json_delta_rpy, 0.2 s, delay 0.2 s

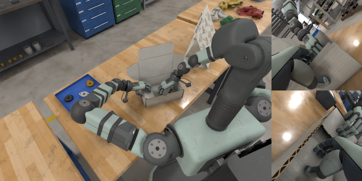R 441 -39 15, 1 0 -100, 11 99 0, 38, tips 12 15 104, 18 66 105, 3 67 105, -11 68 102. L 461 94 58, -1 -39 -92, 5 92 -39, 45, tips 13 -11 104, 18 -68 105, 3 -68 105, -11 -68 102. Base. Camera -117 311 814, 62 -17 -76, -34 -94 -7

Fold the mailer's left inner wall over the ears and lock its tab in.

{"right": {"position": {"x": 0.0, "y": 0.4, "z": 0.0}, "grip": 0.52}, "left": {"position": {"x": -0.1, "y": 0.3, "z": -1.9}, "rotation": {"roll": 2.1, "pitch": -0.1, "yaw": 0.0}, "grip": 0.53, "thumb": {"thumb_x": -0.3, "thumb_y": -2.4, "thumb_z": 0.0}, "ring": {"ring_x": 0.0, "ring_y": 1.6, "ring_z": 0.0}}}
